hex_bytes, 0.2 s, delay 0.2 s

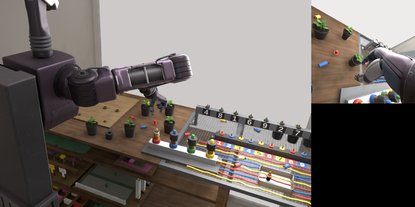R 37 629 1160, 0 100 -1, 80 1 60, 21, tips 12 16 105, 13 63 105, 6 37 62, -8 33 56, -18 33 50. Base. Camera 773, 2 45 89, 100 -5 0

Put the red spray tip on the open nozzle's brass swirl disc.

987927938800800800BC3800800800800800800800800800800800800800800800800800800
